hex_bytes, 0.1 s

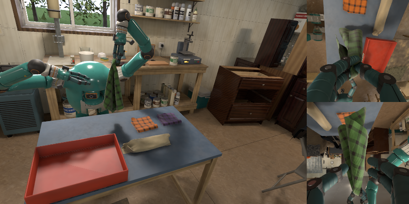R -333 368 884, 84 37 39, -43 3 90, 35, tips 0 -27 146, 12 26 147, -12 26 147. L -173 250 942, -7 96 -27, 50 -20 -84, 0, tips 0 1 145, 12 -5 148, -12 -6 148. Base. Camera 689, 5 46 89, 99 -11 0

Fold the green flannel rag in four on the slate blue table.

8818098507F87DF814B898008008008008008008008008008098188017FB8047E4FFF800800800800800800800800800800800800
